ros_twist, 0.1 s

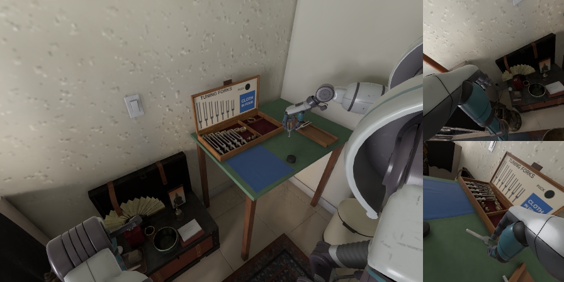R 491 -469 80, 4 6 -100, 92 38 6, 6, tips 22 40 152, 24 76 154, 9 55 79. L 562 543 161, 0 0 -100, -100 0 0, 119, tips 21 13 152, 30 -130 154, 6 -130 154. Base. Camera 146 517 748, 56 -56 -61, -73 -68 -5

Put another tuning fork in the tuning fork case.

right_twist: {linear: {x: 0.138, y: 0.116, z: 0.000}, angular: {x: 0.03, y: -0.05, z: 0.66}}
right_gripper: {position: 0.000}
right_thumb: {thumb_x: 0.000, thumb_y: 0.000, thumb_z: 0.000}
right_index: {index_x: 0.000, index_y: 0.000, index_z: 0.000}
right_middle: {middle_x: 0.000, middle_y: 0.000, middle_z: 0.000}
left_twist: {linear: {x: 0.000, y: 0.000, z: 0.000}, angular: {x: 0.00, y: 0.00, z: 0.00}}
left_gripper: {position: 0.119}
left_thumb: {thumb_x: 0.000, thumb_y: 0.000, thumb_z: 0.000}
left_index: {index_x: 0.000, index_y: 0.000, index_z: 0.000}
left_middle: {middle_x: 0.000, middle_y: 0.000, middle_z: 0.000}
cmd_vel: {linear: {x: 0.000, y: 0.000}, angular: {z: 0.00}}
